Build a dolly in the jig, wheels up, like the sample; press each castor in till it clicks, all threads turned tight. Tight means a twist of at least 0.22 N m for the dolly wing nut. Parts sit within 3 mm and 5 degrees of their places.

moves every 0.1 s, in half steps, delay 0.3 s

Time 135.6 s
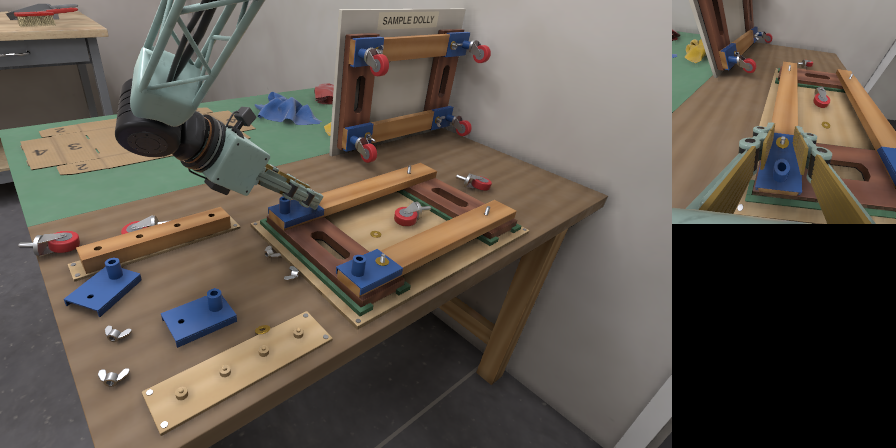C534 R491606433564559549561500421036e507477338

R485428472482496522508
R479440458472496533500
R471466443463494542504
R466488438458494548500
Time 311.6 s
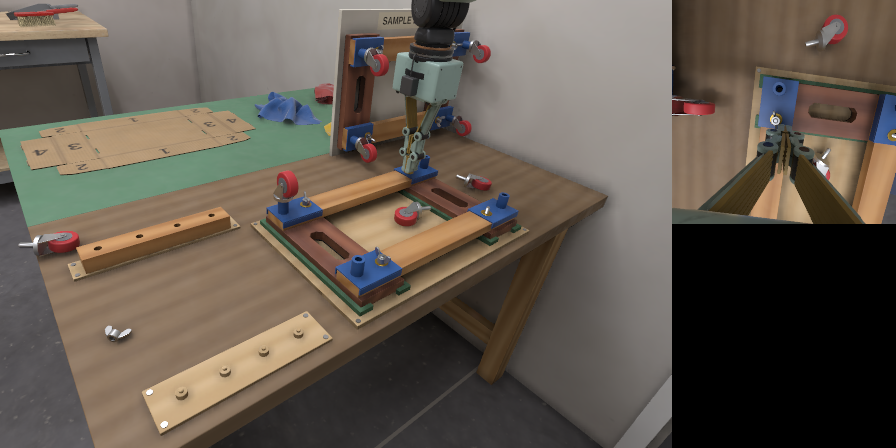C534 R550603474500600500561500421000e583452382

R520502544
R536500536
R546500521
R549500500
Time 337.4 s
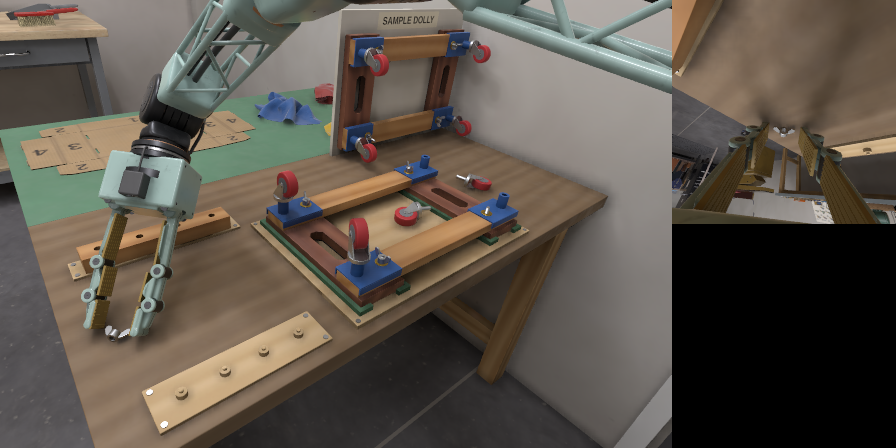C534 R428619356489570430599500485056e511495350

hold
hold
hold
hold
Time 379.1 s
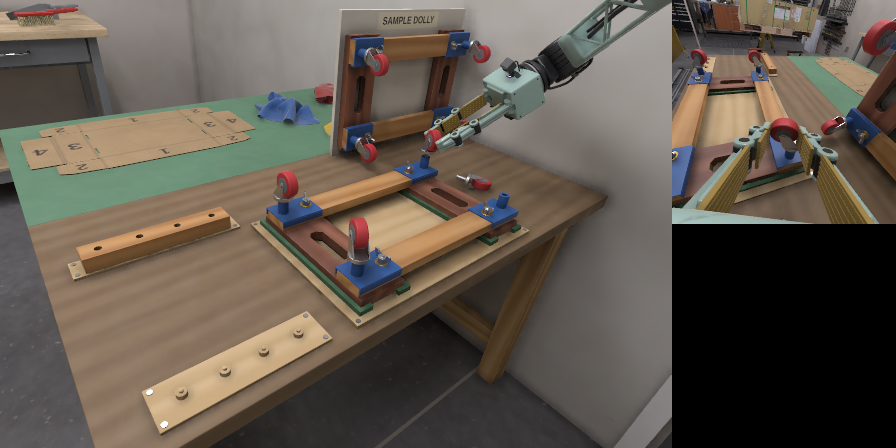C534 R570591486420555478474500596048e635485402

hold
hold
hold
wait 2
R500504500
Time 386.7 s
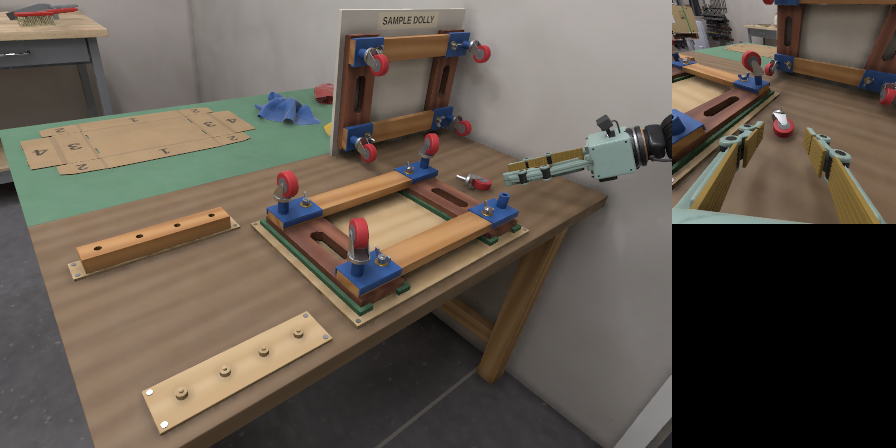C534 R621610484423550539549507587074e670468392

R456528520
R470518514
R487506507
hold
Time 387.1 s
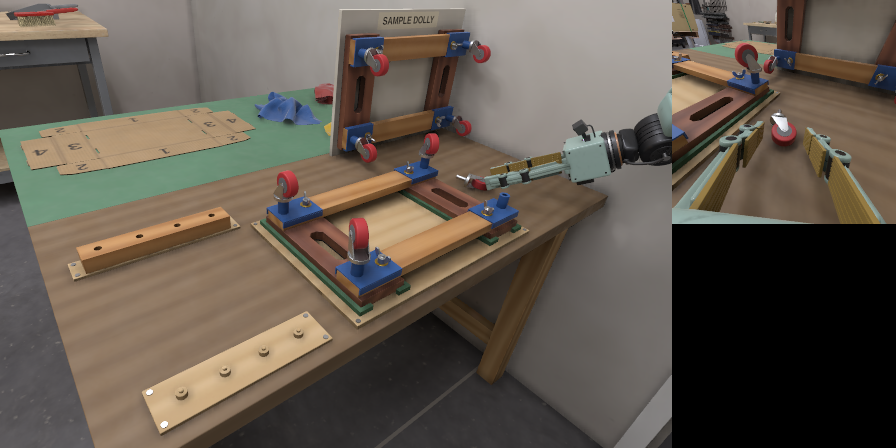C534 R610618489422551538548508587074e662475396

hold
R500500500500502500464
hold
hold
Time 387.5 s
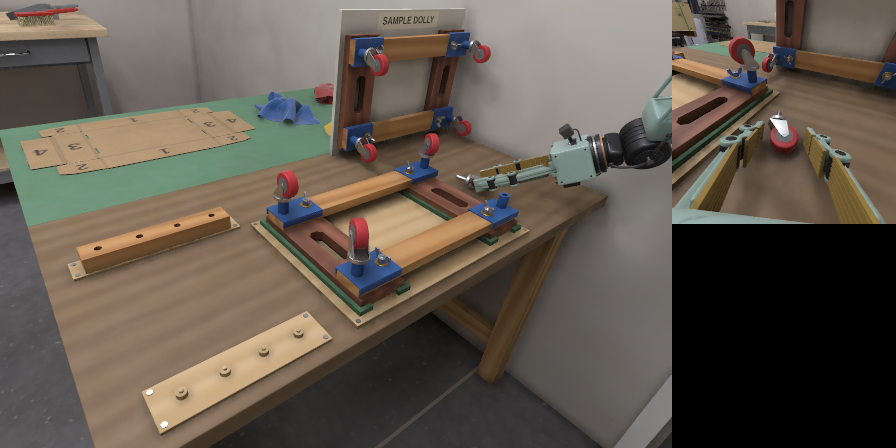C534 R608619491423550538548508587074e661476397

hold
hold
hold
hold
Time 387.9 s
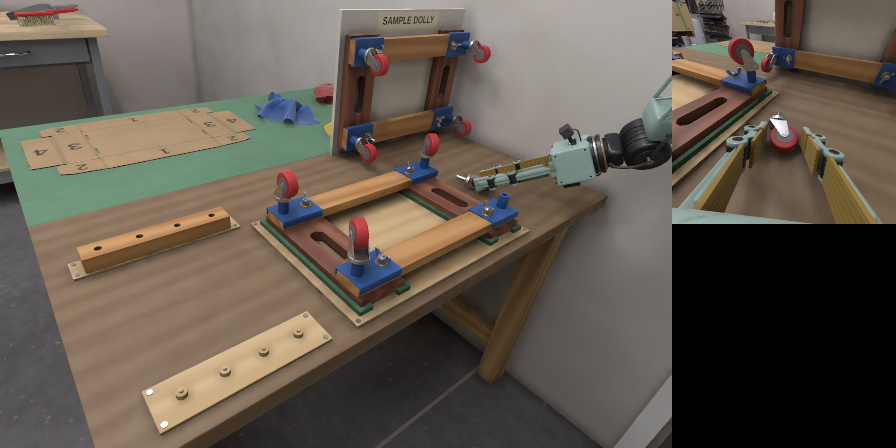C534 R608619491423550539549508587054e661476397

hold
R500476500
R500450500
R500418500
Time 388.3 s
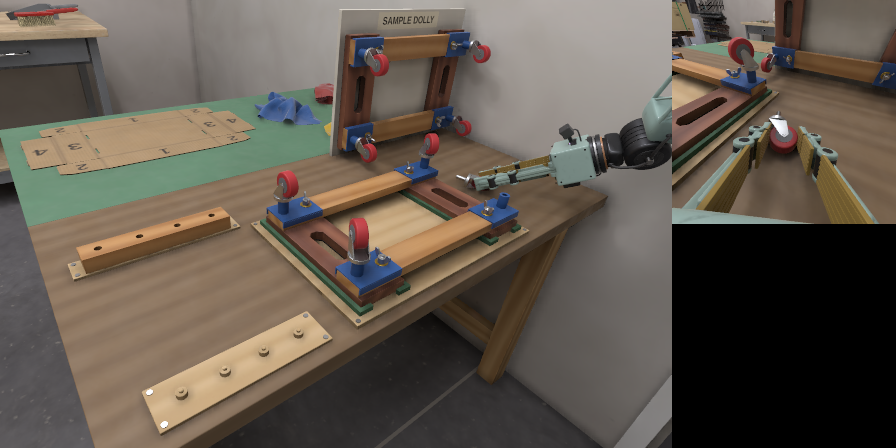C534 R608619491423550539549508587048e661476397

R500398500499498497500
R498386495496498494500
R495386488490498488500
R488408474480498477500
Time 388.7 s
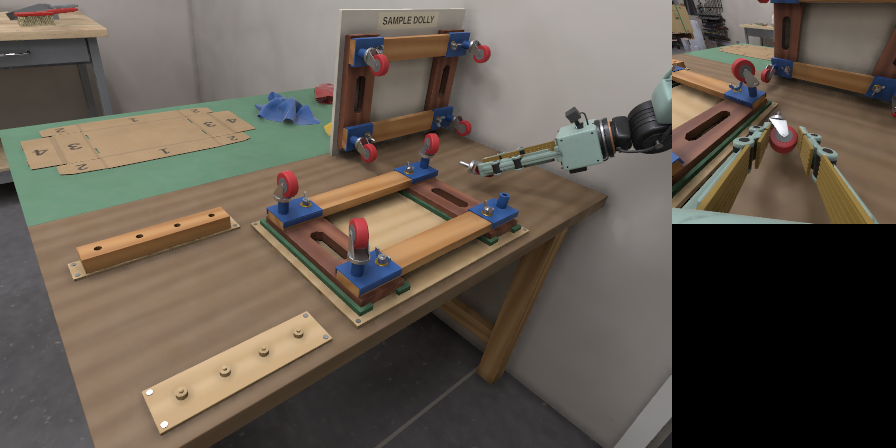C534 R608606491423551540550507586048e660467394

R488430462475498465500
R489458459474498458500
R491482460474498458500
R491496464475498461500
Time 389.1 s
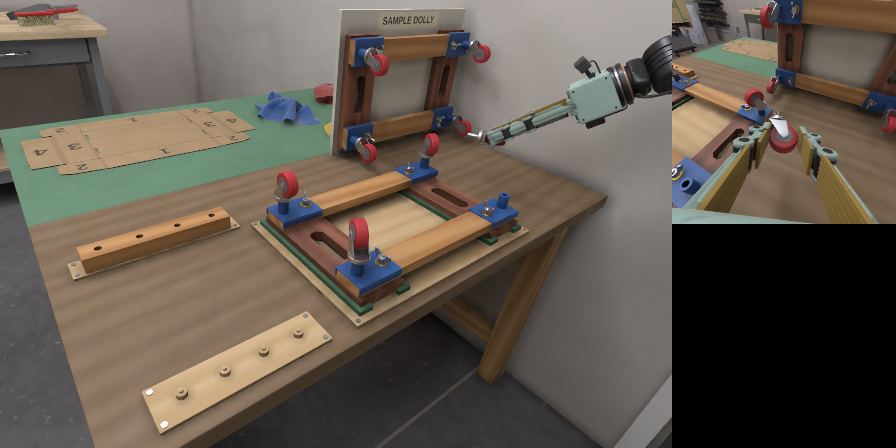C534 R606585487430563534551509586048e654444384

R490500466477498461500
R491500469479498462500
R490502466480498463500
R491502464480498463500
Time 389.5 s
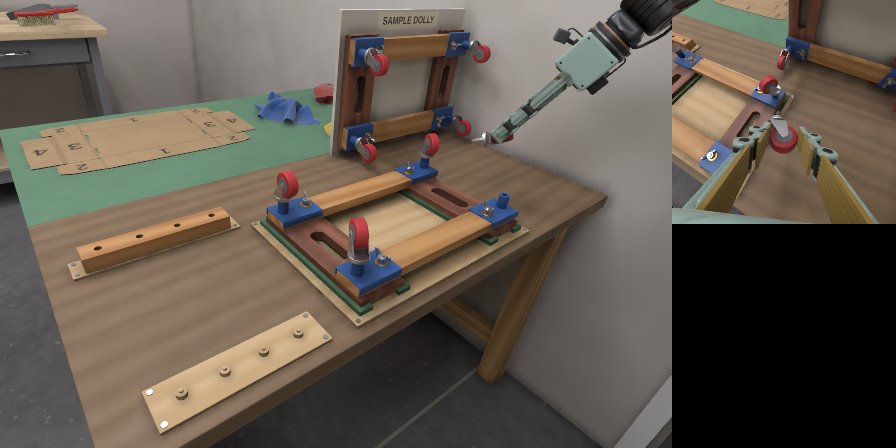C534 R604580477455587519552509585048e638427374

R489500463478498460500
R489500459476498454500
R488502456474496449500
R488502449472494444500
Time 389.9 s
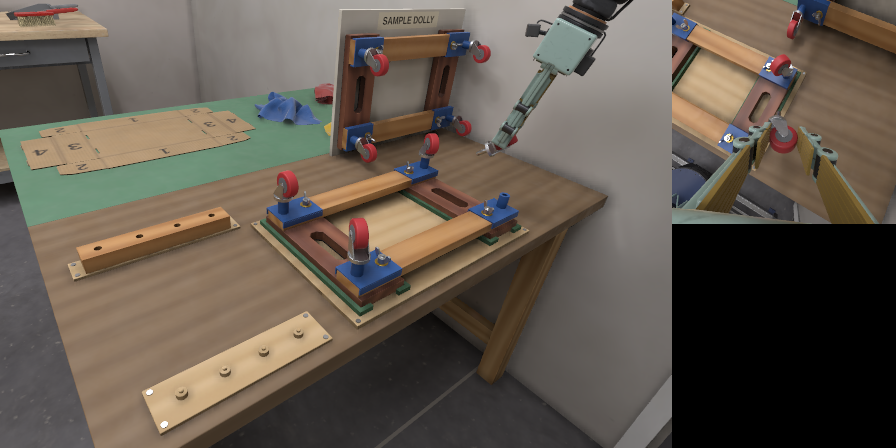C534 R602580470475597507553508584048e628424373

R487504446471494438500
R487506446471494438500
R488508449472494441500
R491516460477494453500
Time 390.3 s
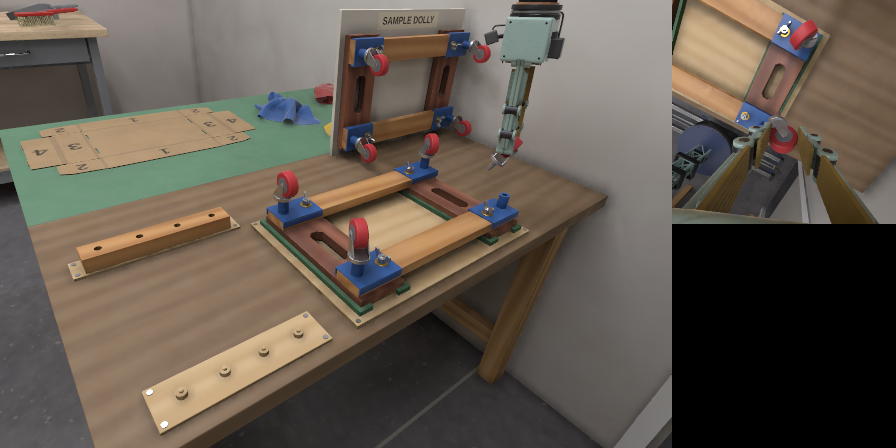C534 R599580458517598485553504585048e605431375

R493522474483496467500
R498516486491498482500
hold
R501500498
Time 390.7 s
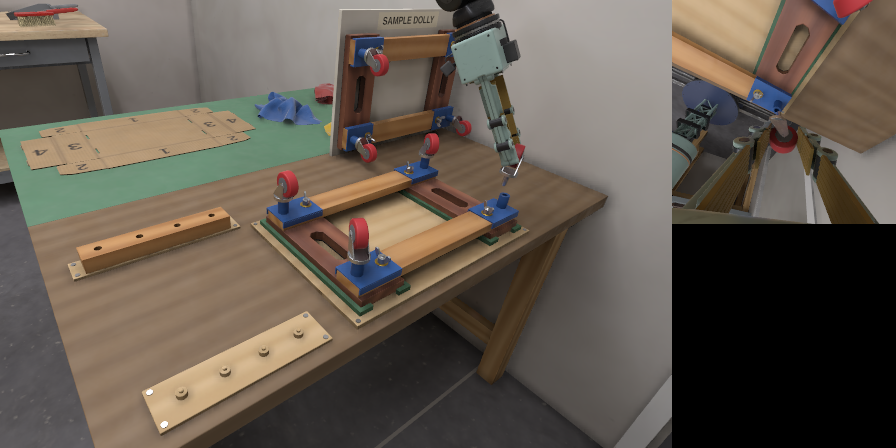C534 R597582450546584473550500587048e589443379

hold
hold
hold
R500502500
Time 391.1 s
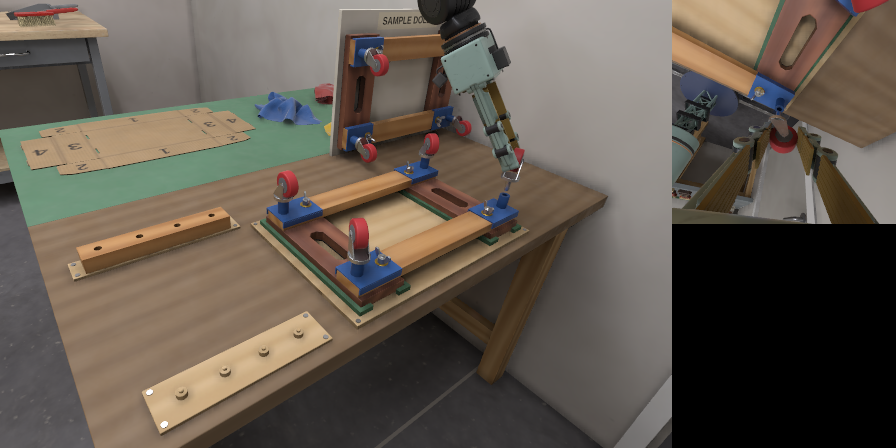C534 R597584449551581472549500587048e585448381

R501506498
R501510498
R500510500
R500510500
R500510500
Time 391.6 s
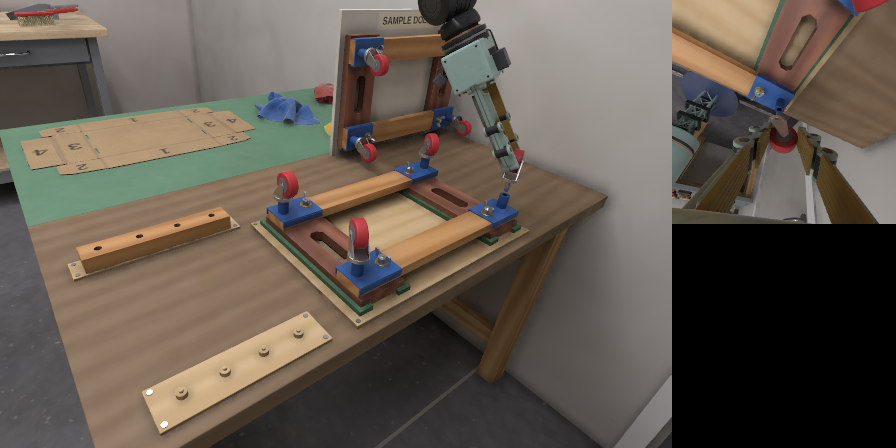C534 R597585449551581471550500587048e585448381

R500512500
R500512500
R500510500
R500508500
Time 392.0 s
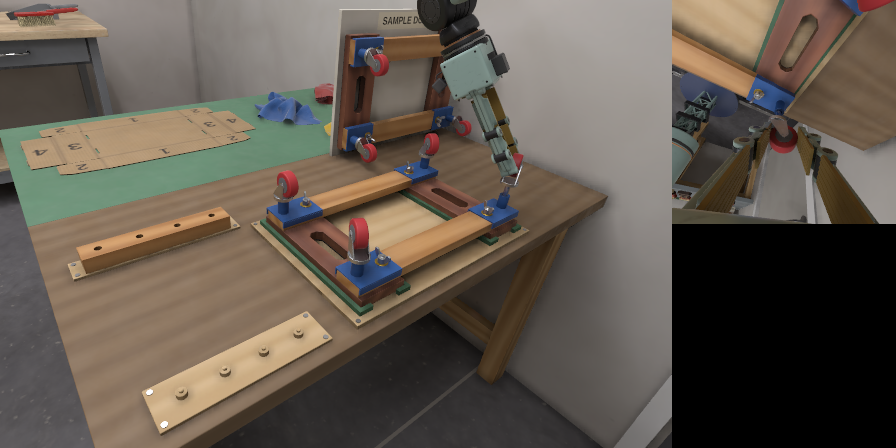C534 R597587449551581471550500587048e585450382

R500508500
R500510500
R500510500
R500510500
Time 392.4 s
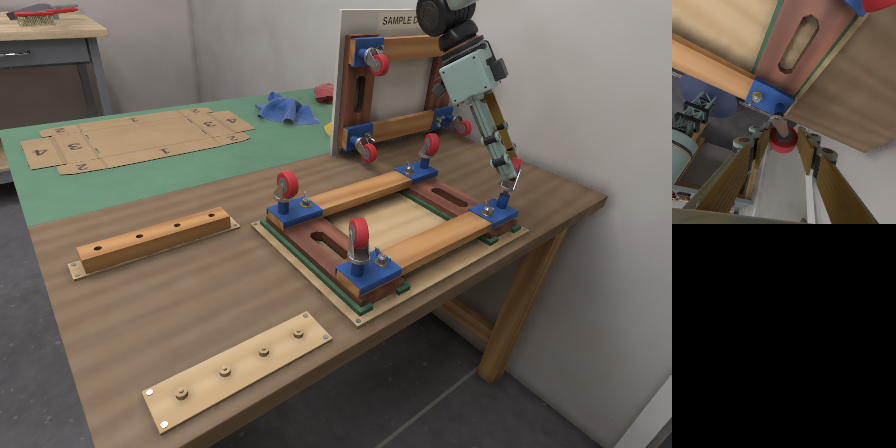C534 R597589449551581471550500587048e585451382

R500510500
R500510500
R500508500
R500500500
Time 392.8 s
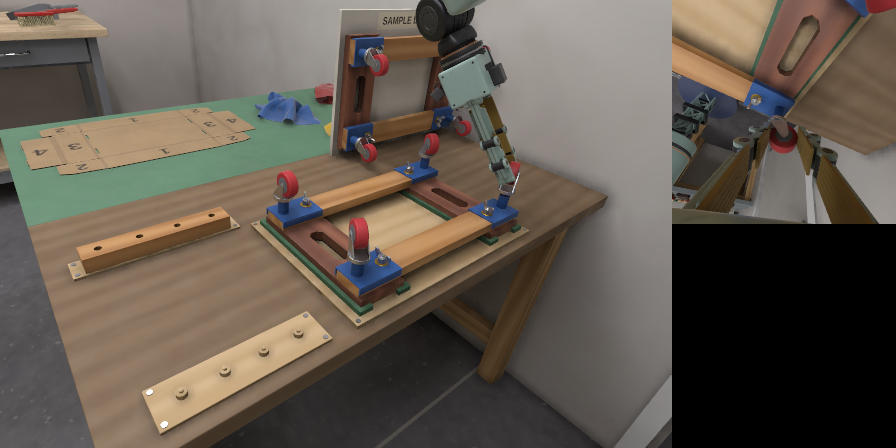C534 R597592449551581471550500587048e585453383

hold
hold
hold
hold
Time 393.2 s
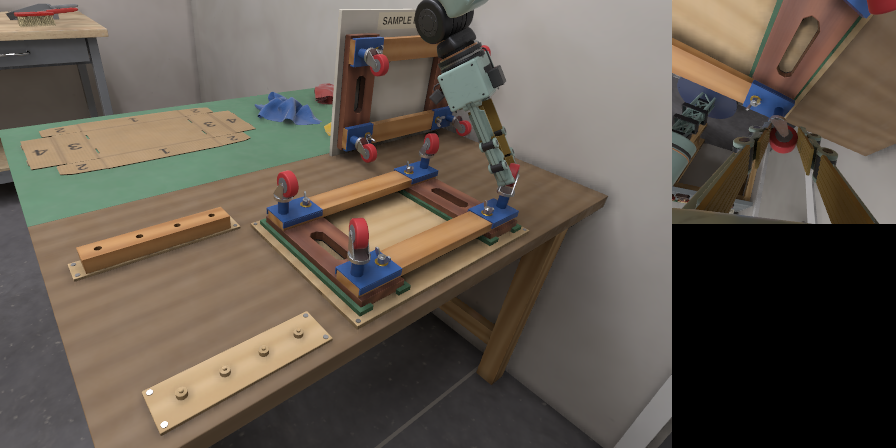C534 R597593449551581472550500587048e585453383

hold
R500506500
R500510500
R500516500
R501522498
R501526498
R501530498
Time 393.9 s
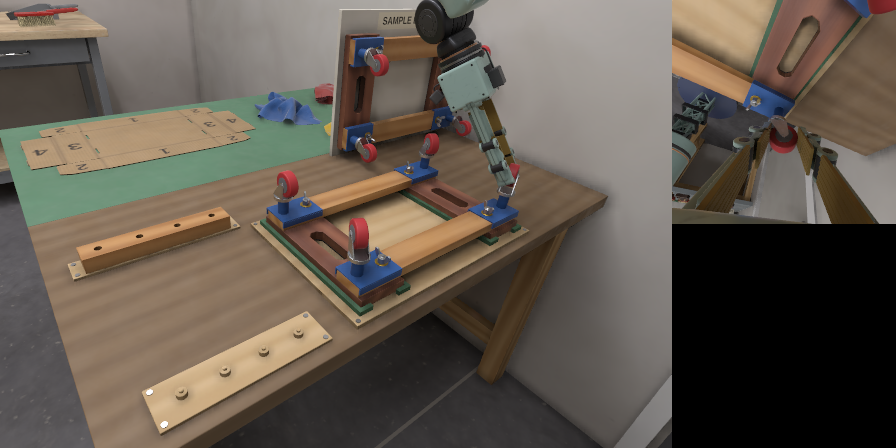C534 R597593449551581471550500587048e584454384

R503536499
R503540499
hold
hold
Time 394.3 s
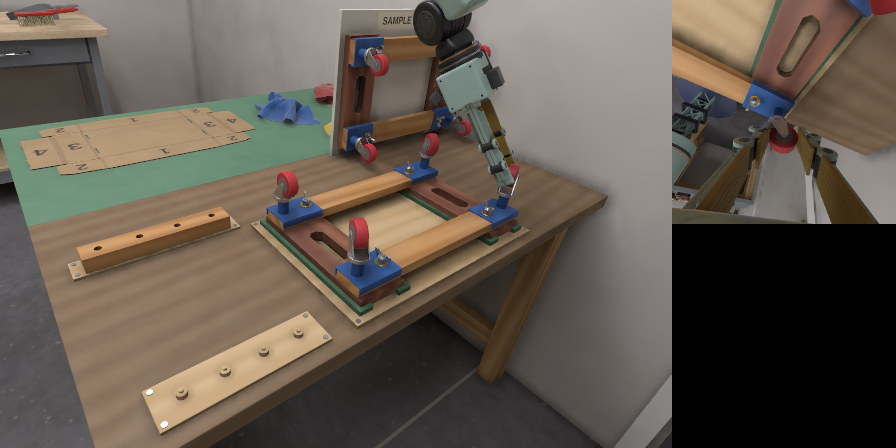C534 R597593449552581471550499587048e584455384

hold
R501516498
R501502498
R501496498
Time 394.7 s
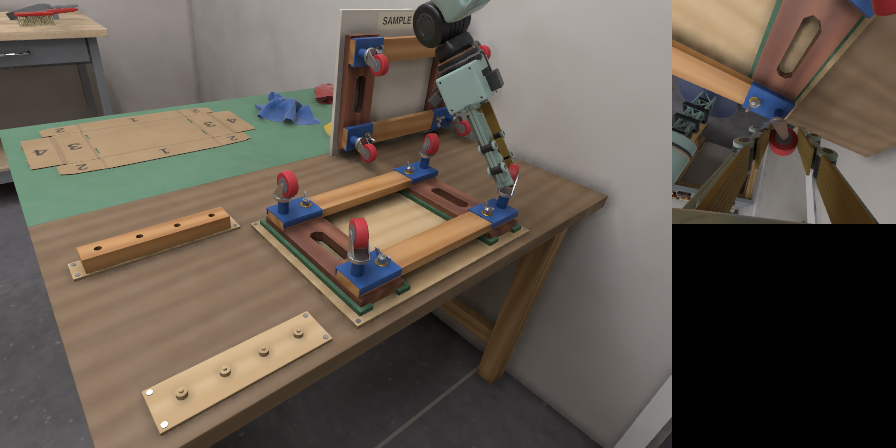C534 R597594449551581470550500587048e584456384

R503494499
hold
hold
R500496500
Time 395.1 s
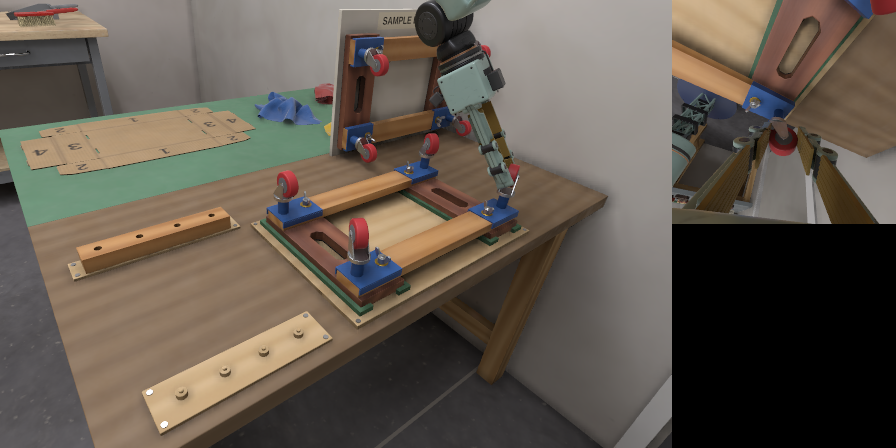C534 R597594449550582472550500587048e585454383

R501500498498500499522
hold
hold
hold
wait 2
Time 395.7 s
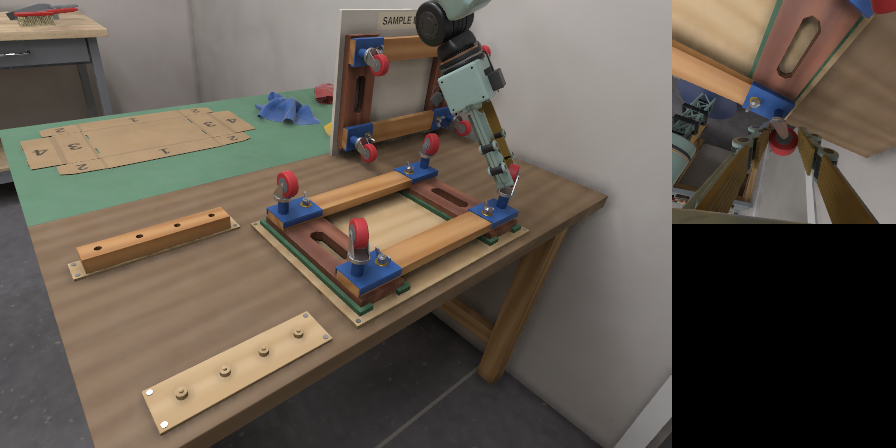C534 R597594449550581471550500587055e585454384

hold
hold
R499476502
R496450503500500500515
R488420505
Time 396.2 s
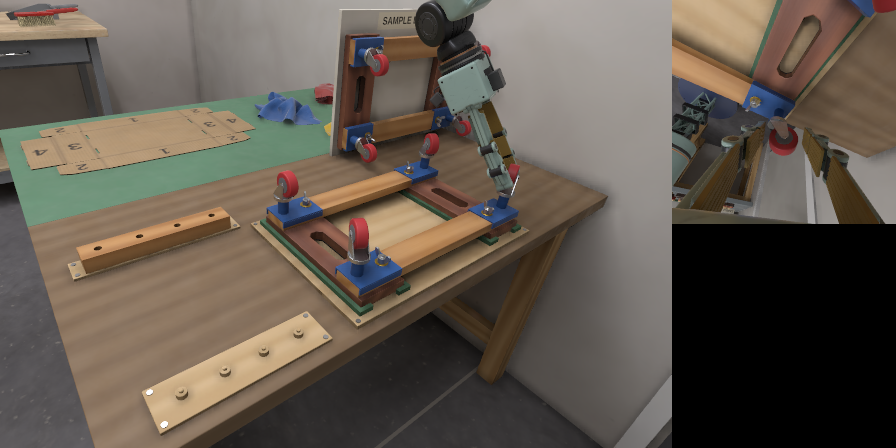C534 R597594449550581471550500587070e585454384

R479404512500500500533
R472394515
R473396518501502498530
R479420514499502497500
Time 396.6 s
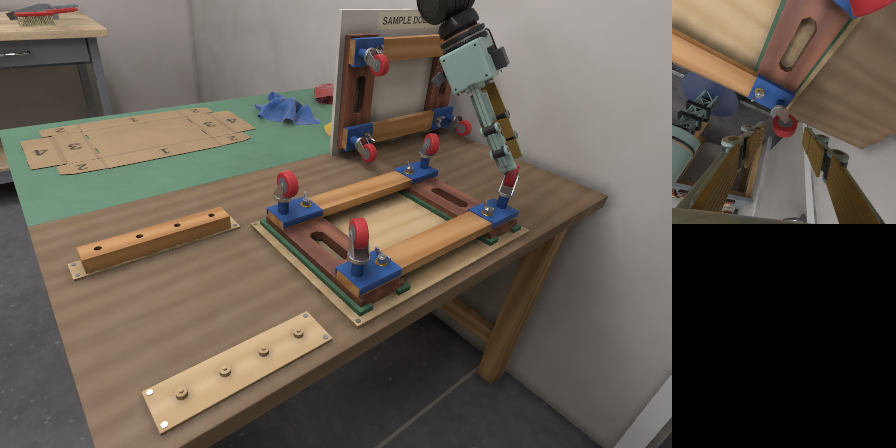C534 R595578450550582472549500587080e585446380

R485444508
R491474504
R497492501498500499500
hold
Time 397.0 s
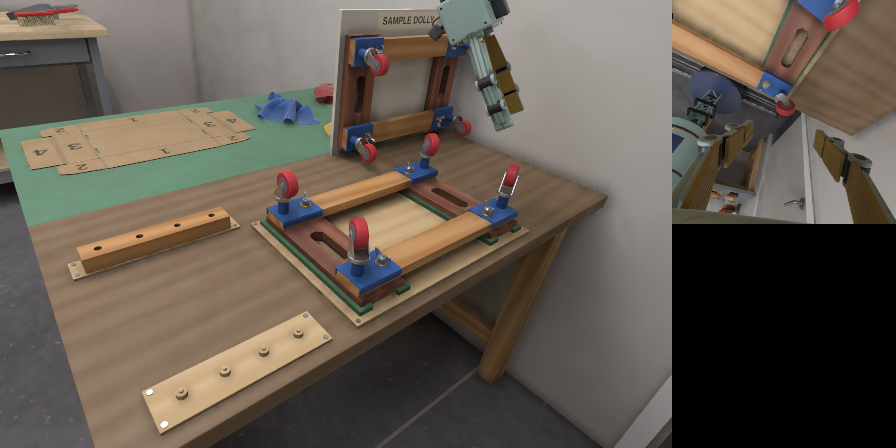C534 R591561453550582472550499587110e584442377

hold
hold
hold
hold
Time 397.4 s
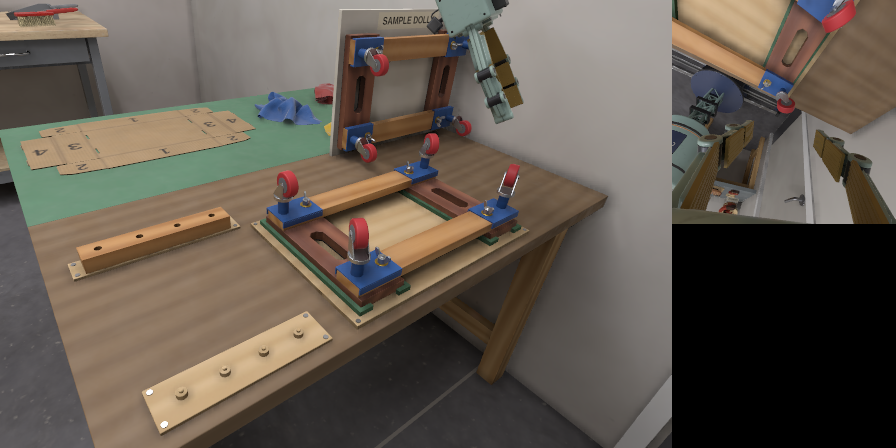C534 R590559453550582471550500587110e584442376

hold
hold
hold
hold
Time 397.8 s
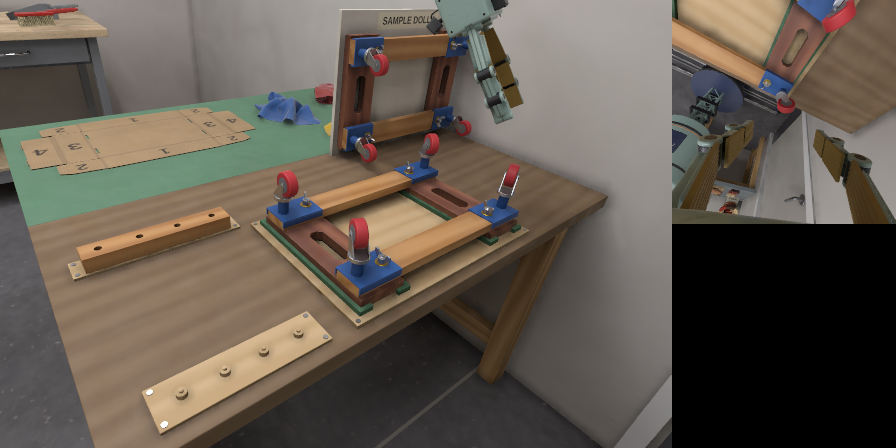C534 R590559453550581471550500587110e584442376

hold
hold
hold
hold
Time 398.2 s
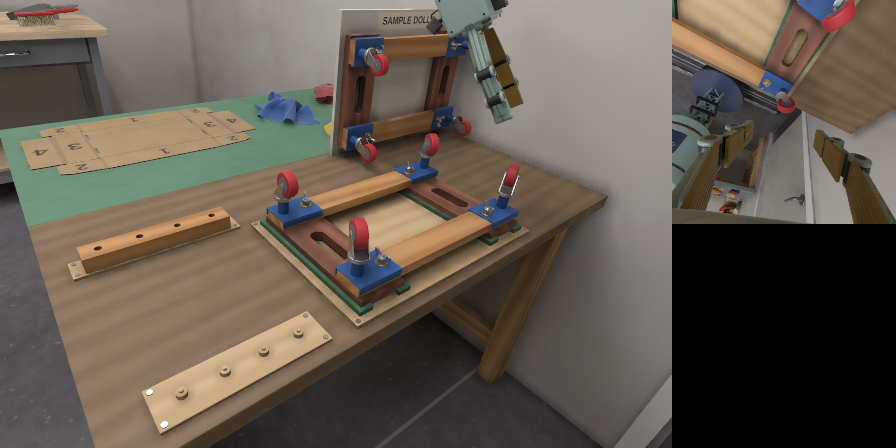C534 R590559453550581471550500587110e584442376

done
